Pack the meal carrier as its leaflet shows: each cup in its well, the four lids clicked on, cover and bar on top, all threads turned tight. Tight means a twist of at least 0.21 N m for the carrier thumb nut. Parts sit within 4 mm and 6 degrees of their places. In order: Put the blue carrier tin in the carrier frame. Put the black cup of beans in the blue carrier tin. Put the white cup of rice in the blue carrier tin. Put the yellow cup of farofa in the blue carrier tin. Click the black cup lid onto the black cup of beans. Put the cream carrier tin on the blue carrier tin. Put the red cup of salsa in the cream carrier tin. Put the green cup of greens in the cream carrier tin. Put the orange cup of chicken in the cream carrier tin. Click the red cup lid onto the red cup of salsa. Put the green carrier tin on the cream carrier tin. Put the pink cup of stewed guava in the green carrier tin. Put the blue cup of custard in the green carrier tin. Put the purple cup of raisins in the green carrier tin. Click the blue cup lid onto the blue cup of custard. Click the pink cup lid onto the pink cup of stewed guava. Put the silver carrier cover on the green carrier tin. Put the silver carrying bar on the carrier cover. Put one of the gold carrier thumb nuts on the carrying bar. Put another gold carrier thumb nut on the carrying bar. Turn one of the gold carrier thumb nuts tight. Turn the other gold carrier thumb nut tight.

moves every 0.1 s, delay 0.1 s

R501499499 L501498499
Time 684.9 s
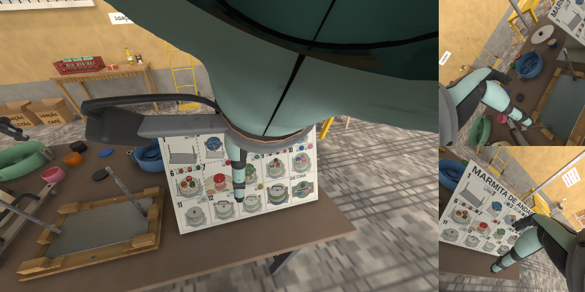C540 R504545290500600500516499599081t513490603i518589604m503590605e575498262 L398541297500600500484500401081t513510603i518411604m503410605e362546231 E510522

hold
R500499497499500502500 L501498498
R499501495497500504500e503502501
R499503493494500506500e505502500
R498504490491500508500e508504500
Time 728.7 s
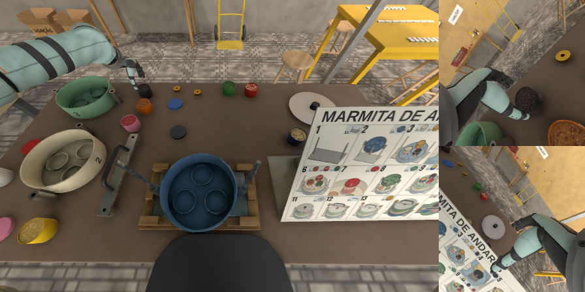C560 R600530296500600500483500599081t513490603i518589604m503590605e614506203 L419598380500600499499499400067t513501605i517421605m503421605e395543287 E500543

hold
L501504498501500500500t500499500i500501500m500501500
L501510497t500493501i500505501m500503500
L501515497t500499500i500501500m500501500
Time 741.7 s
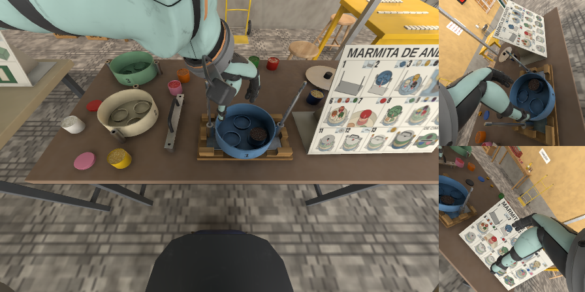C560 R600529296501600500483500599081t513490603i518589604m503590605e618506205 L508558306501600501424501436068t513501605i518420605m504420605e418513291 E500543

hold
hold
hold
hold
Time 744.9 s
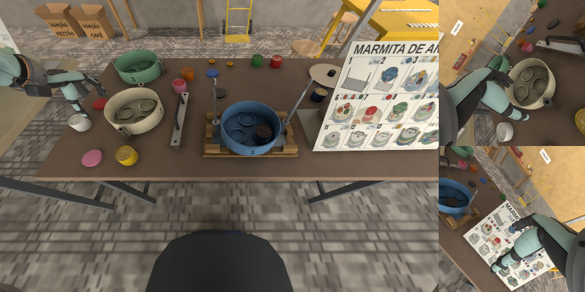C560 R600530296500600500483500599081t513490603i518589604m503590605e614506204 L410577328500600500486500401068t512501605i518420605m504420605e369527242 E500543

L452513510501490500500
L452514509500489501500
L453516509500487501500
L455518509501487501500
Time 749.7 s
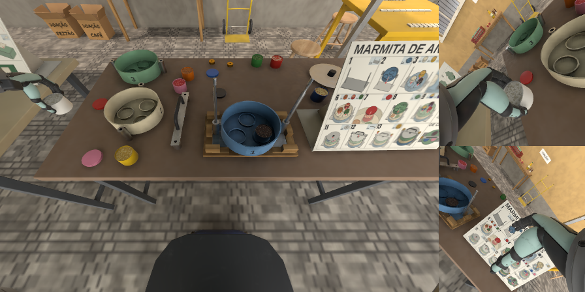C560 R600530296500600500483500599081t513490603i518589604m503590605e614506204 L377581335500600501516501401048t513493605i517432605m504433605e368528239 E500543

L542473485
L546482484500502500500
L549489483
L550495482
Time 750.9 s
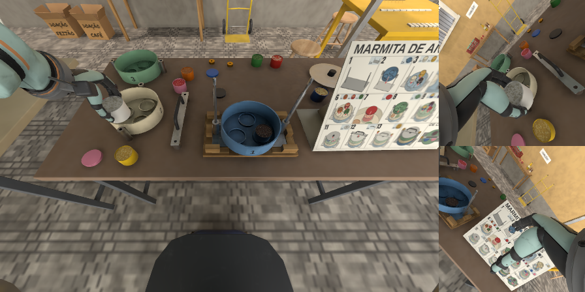C560 R600530296500600500483500599081t513490603i518589604m503590605e614506204 L438568314500600501509501400048t513493605i517432605m504433605e374522254 E500543

L549499482499501500500e532484540
L549498482499502500500
L549498482500502499500
L550498485
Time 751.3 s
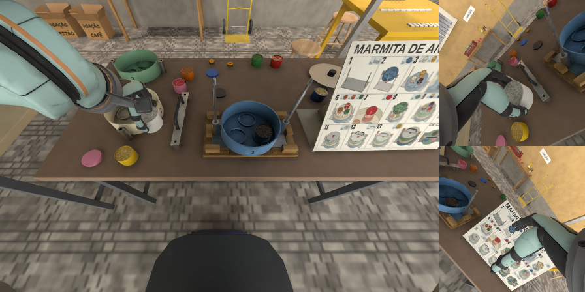C560 R600530296501600500483501599081t513490603i518589604m503590605e614506203 L460568306499600500508500400048t513493605i517432605m504433605e388516271 E500543

L550498488500502499500
L551498492
L551499498500502499500
L549499507
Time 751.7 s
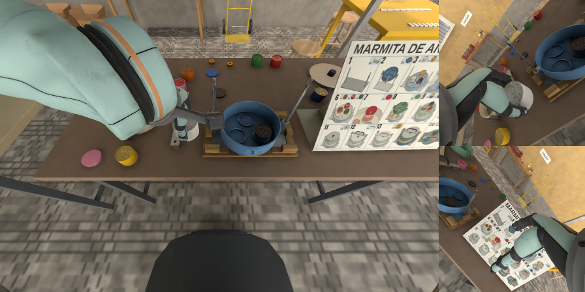C560 R600530296500600500483501599081t513490603i518589604m503590605e614506203 L482568301500600500505500400048t513493605i517432605m504433605e411508284 E500543

L546498517500501499500
L539501527500502499500
L533506534e525526518
L526519533501502499500e520533519
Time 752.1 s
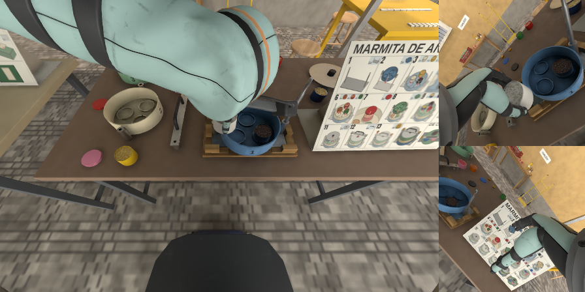C560 R600530296500600500483500599081t513490603i518589604m503590605e614506203 L503569308499600500503500400048t513493605i517432605m504433605e431508291 E500543

L519532527501502499500
L510538516
L503537507501501498500
L499527502
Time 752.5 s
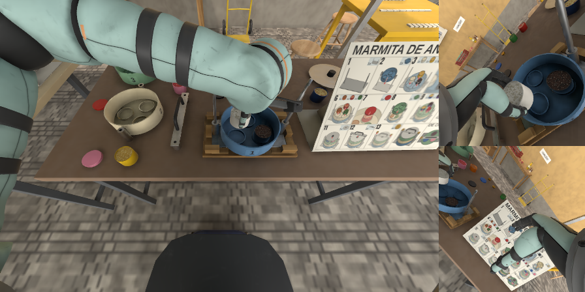C560 R600530296500600500483500599081t513490603i518589604m503590605e614506203 L512582320499600499501499400048t513493605i517432605m504433605e439522297 E500543

L498516500
L498507500
hold
hold
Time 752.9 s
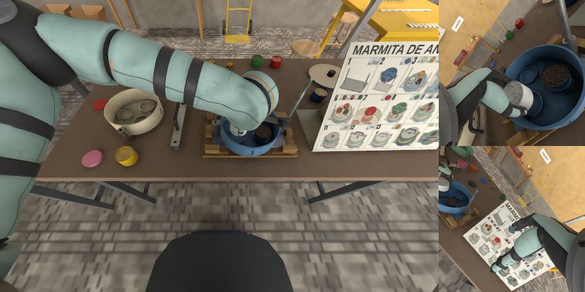C560 R600530296500600500483500599081t513490603i518589604m503590605e614506203 L513591320500600500501500400048t513493605i517432605m504433605e440528299 E500543

L499498499
hold
hold
L498498499
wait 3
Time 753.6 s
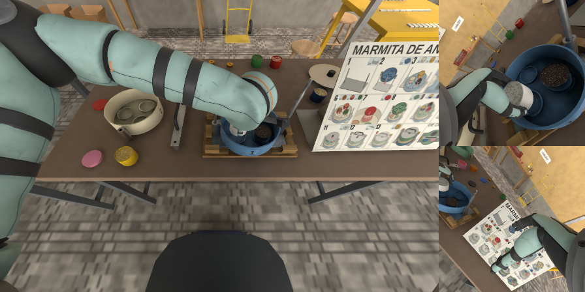C560 R600530296500600500483500599081t513490603i518589604m503590605e614506203 L512591321500600500501500400048t513493605i517432605m504433605e439528299 E500543

L498503499
L498509499
L499515498t499488499i500509499
L499518498
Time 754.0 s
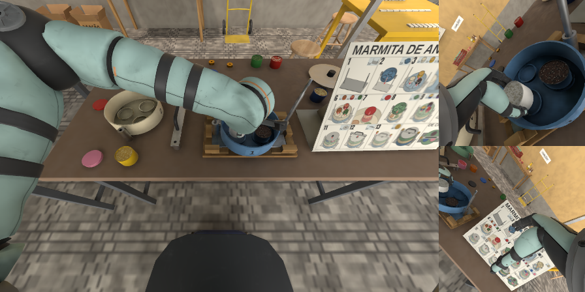C560 R600530296500600500483500599081t513490603i518589604m503590605e614506203 L512594321500600500501500400048t512493605i517432605m504433605e439530300 E500543

L499516499
L499511499
L499507499
L499505499
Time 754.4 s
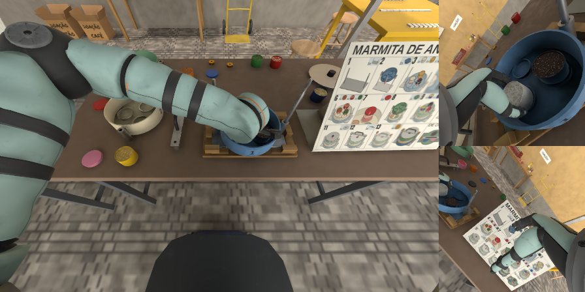C560 R600530296500600500483500599081t513490603i518589604m503590605e614506203 L512601320500600500501500400047t511493604i518432605m504433605e440534300 E500543

L499503498
hold
Lt502488499
hold
Lt501491500i500507500m500503500
Lt500497500i500502500m500501500
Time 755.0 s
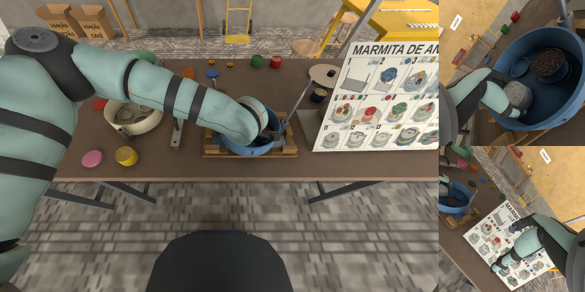C560 R600530296500600500483500599081t513490603i518589604m503590605e614506203 L512603320500600500501500400047t512492604i518432605m504433605e440536301 E500543

Lt500501500i500499500m500499500
L499499499t500502500m500499500
Lt500502500i500499500m500498500
Lt500503500i500498500m500498500
Lt500505500i500493500m500493500
Lt500507500i500490500m500491500
Lt501505500i500493500m500492500
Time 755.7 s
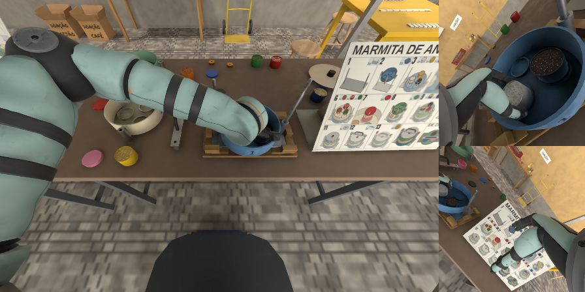C560 R600530296500600500483500599081t513490603i518589604m503590605e614506203 L512603320500600500501500400056t511496604i518428605m503428605e440536301 E500543

L499498499
L499497499
L499494499
L499488499
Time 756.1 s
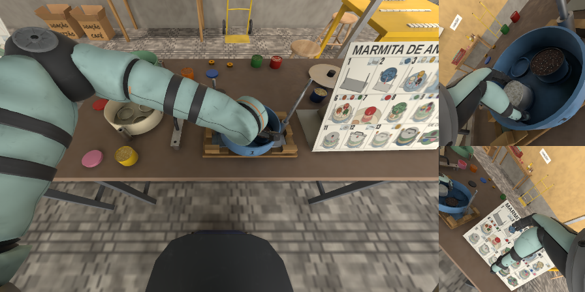C560 R600530296500600500483500599081t513490603i518589604m503590605e614506203 L512602320500600500501500400068t512501604i518421605m503421605e440536301 E500543

L499478499
L499469499
L499462499
L499458499
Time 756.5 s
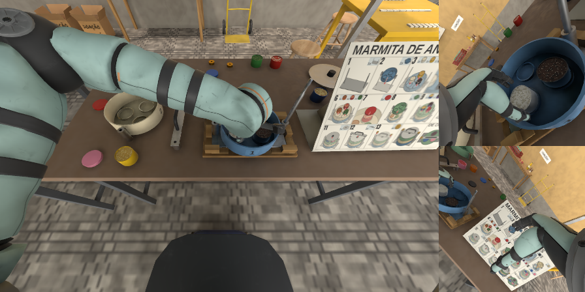C560 R600530296500600500483500599081t513490603i518589604m503590605e614506203 L512594320501600500501500400068t512501604i518421605m503421605e439530300 E500543

L499459499
L499465499
L499476499
L499485499
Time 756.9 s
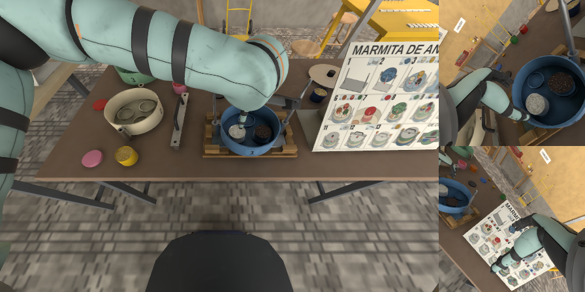C560 R600530296500600500483500599081t513490603i518589604m503590605e614506203 L512577320501600500501500400068t512501604i518421605m503421605e438520297 E500543

L499492499
L499497499
hold
hold
B504500500
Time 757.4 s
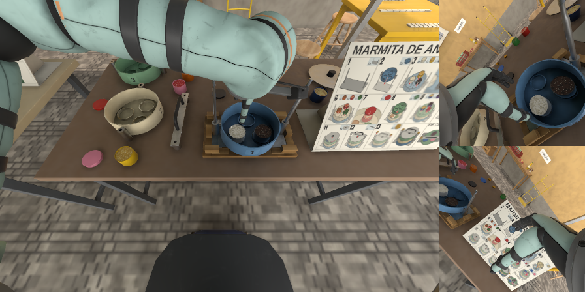C560 R600530296500600500483500599081t513490603i518589604m503590605e614506203 L512574320501600500501500400068t512501604i518421605m503421605e437517296 E500543

B515500500
B528499500
B533499500
B527499500
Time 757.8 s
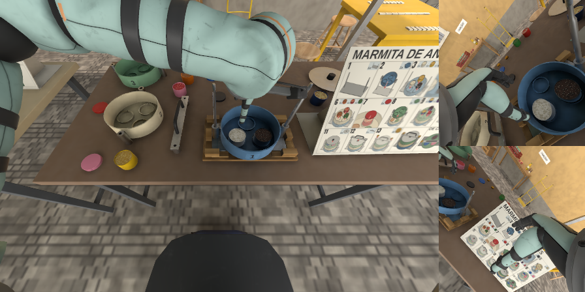C559 R600530297500600500483500599081t513490603i518589604m503590605e614507207 L512574322500600501501501400068t512501604i518421605m503421605e438518298 E500543

B514499500
hold
hold
hold
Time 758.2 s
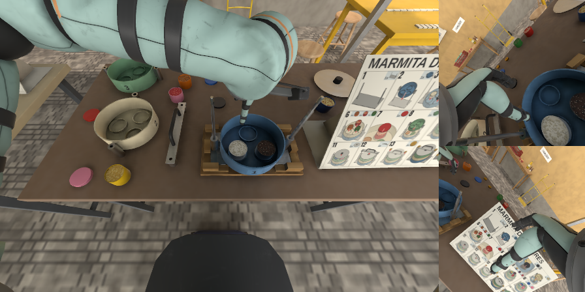C560 R600530295500600499483501599081t513490603i518589604m503590605e613506200 L512574319500600500501500400068t512501604i518421605m503421605e437516293 E500543

hold
hold
hold
hold
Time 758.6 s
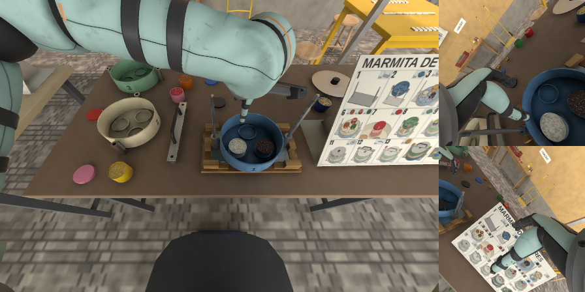C560 R600530296500600499483501599081t513490603i518589604m503590605e614506204 L512574321500600500501500400068t512501604i518421605m503421605e437518295 E500543

hold
hold
L498493501500502500500
L496488504500505500500
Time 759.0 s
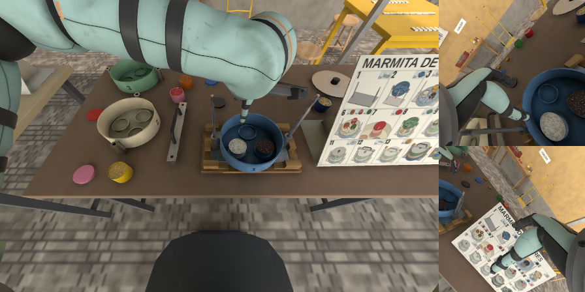C560 R600530296500600500483500599081t513490603i518589604m503590605e614506204 L512574320500600500501500400068t512501604i518421605m503421605e438517296 E500543

L489487510500510500500
L483489517500514500500
L476497525500516500500
L471506529500517500500
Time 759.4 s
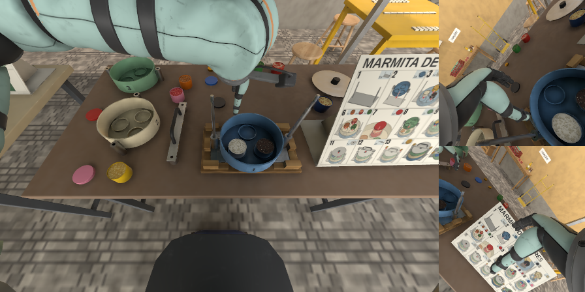C560 R600530296500600500483500599081t513490603i518589604m503590605e614506203 L508569325500600500486500401068t512501604i518421605m503421605e429520296 E500543

L466512526500517499500
L461515520501518499500
L460513508501517500500
L462510496500516500500
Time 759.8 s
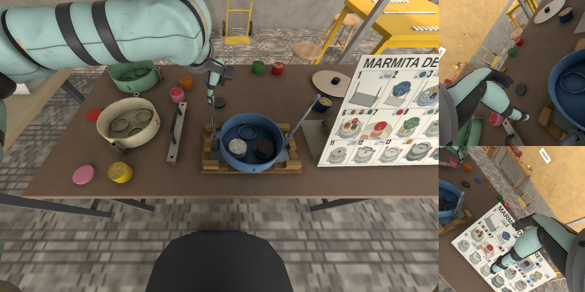C560 R600530296500600500483500599081t513490603i518589604m503590605e614506203 L494574336501600500461500408068t512501604i518421605m503421605e411533295 E500543

L464508488500516500500
L465507483500517500500
L464507478500517500500
L463507474499517501500
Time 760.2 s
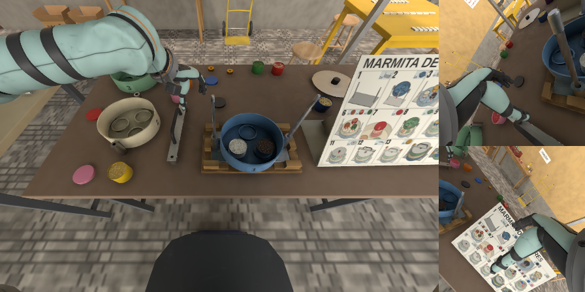C560 R600530296500600500483500599081t513490603i518589604m503590605e614506203 L478579333501600501439501421068t512501604i518421605m503421605e394539286 E500543

L461506470499517501500
L461506467499517500500
L461505466499517500500
L461505466499517500500
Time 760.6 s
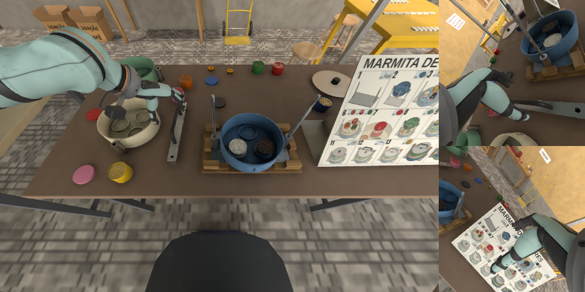C560 R600530296500600500483500599081t513490603i518589604m503590605e614506203 L461582320501600501421501439068t512501604i518421605m503421605e378540270 E500543

L461506466498517501500
L462507467498517501500
L465507469499518500500
L467507472499518500500
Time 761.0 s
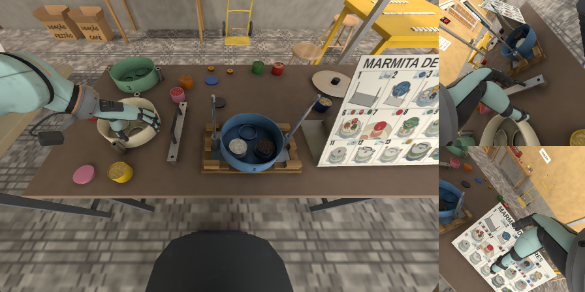C560 R600530296500600500483500599081t513490603i518589604m503590605e614506204 L444585306500600501408500462068t512501604i518421605m503421605e369535249 E500543

L471508475498518500500
L474510477498517500500
L475514479499513500500
L477517480499510501500
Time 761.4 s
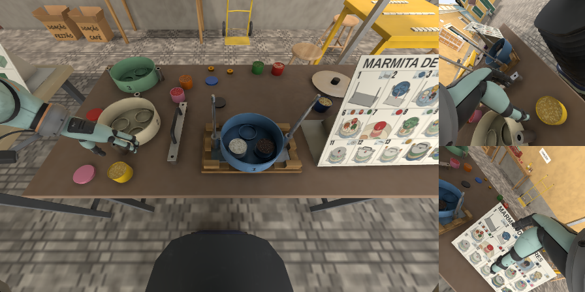C560 R600530296500600500483500599081t513490603i518589604m503590605e614506204 L431589296501600501401501487068t512501604i518421605m503421605e367528236 E500543

L485516485499507501500
L493512492499505500500
L498506497
hold
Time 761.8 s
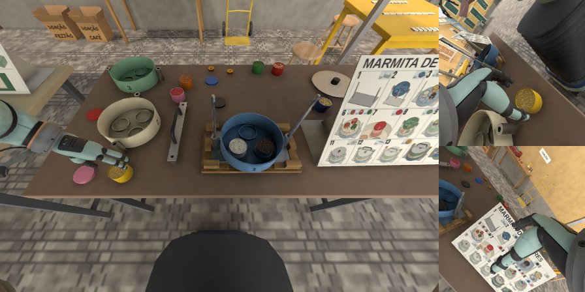C560 R600530296500600500483500599081t513490603i518589604m503590605e614506204 L424597290500600500400500499068t512501604i518421605m503421605e368526233 E500543

L500499499
hold
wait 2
L500499500
L501499500
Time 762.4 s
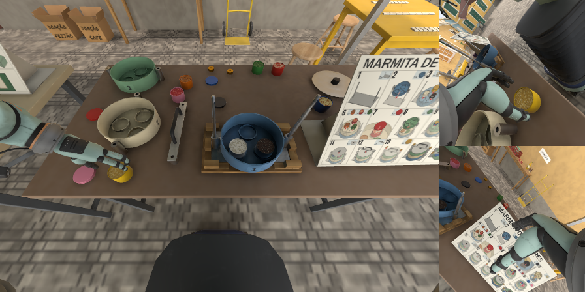C560 R600530296500600500483500599081t513490603i518589604m503590605e614506204 L424597290500600500400500499068t512501604i518421605m503421605e368527233 E500543

hold
hold
hold
L500504499t500498500i500501500m500501500
L501510499t500492501i499505501m500503500
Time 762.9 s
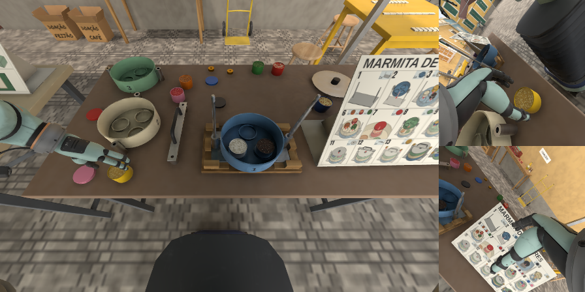C560 R600530296500600500483500599081t513490603i518589604m503590605e614506204 L424597290500600500400500499068t512501604i518421605m503421605e368527234 E500543

L502517499t500497500i500501500m500501500
L501520499t500492500i500505500m500503500
L500516499t500502499i500499499m500499500
L500510499m500499500
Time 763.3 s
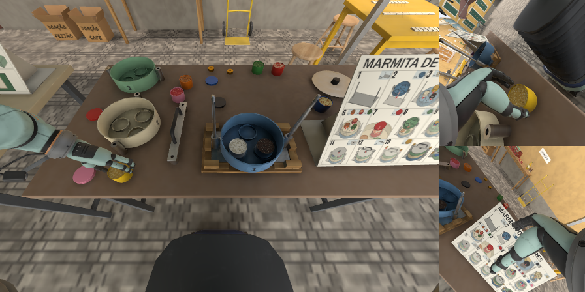C560 R600530296500600500483500599081t513490603i518589604m503590605e614506204 L425605290500600499400500499060t513496605i518424606m503422605e367530236 E500543

L500504499t500505500i500497500m500499500
hold
hold
hold
Lt500497500i500502500m500503500
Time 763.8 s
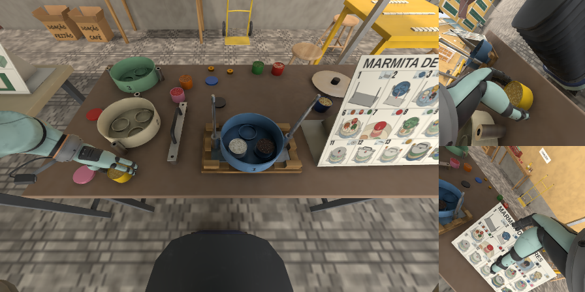C560 R600530296500600500483500599081t513490603i518589604m503590605e614506204 L425608290500600500400500499065t512500605i518422605m503422605e367532237 E500543

Lt500492500i500508500m500508500
Lt500499500i500501500m500501500
Lt500495500i500503500m500502500
Li500503500m500504500
L500499499
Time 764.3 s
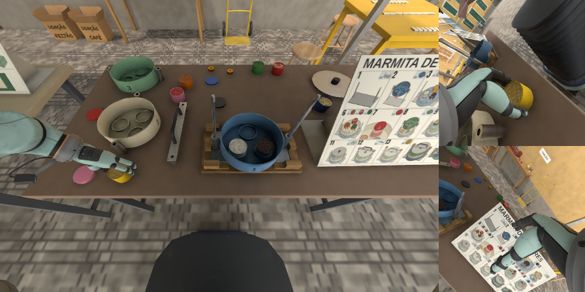C560 R600530296500600500483500599081t513490603i518589604m503590605e614506204 L425608290500600500400500499056t512495605i518426606m503426605e367532237 E500543

Lt500496500i500504500m500505500
Lt501500500i500499500m500503500
Lt500496500i500502500m500501500
Lt500492500i500505500m500502500
Lt500488499i500507499m500503499
L500498499
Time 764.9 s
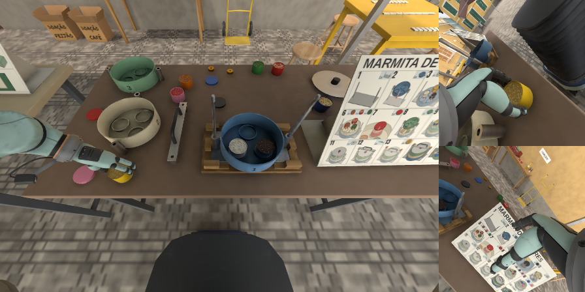C560 R600530296500600500483500599081t513490603i518589604m503590605e614506204 L425608290500600500400500499049t513492605i518430606m503430606e367532237 E500543

L500496499t501488499i500507499m500505499
L500492499i499508500
L500486499500501500500
L501474500500502500500
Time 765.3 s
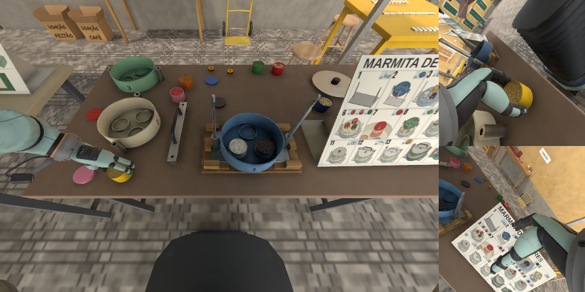C560 R600530296500600500483500599081t513490603i518589604m503590605e614506204 L425606290500600500400500500048t513491605i518430605m503431605e367531237 E500543

L504462503500503500500
L510456508500505500500
L516456514500506500500
L524462521500507500500
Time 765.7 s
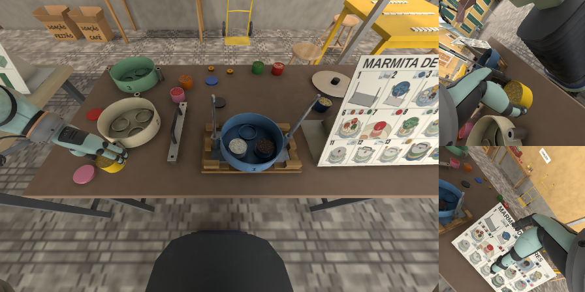C560 R600530296500600500483500599081t513490603i518589604m503590605e614506204 L428589293500600500400500506048t513491605i518430606m503431605e367528236 E500543

L530470528500507500500e506523547
L535480532500507500500e513523556
L538487534500506500500e520521557
L539492534501505499500
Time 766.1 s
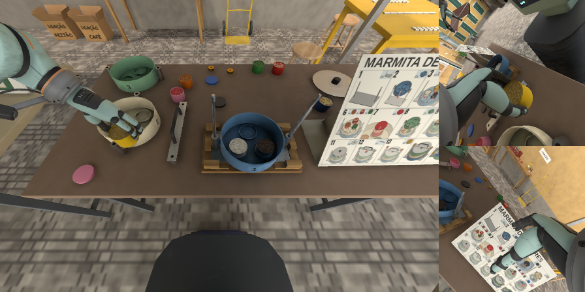C560 R600530296500600500483501599081t513490603i518589604m503590605e614506204 L441578305500600499401500516048t513491605i518430606m503431605e370537254 E500543

L540496533501505499500t499488498
L541499531501506500500
L542499530501506500500
L545499527501505499500
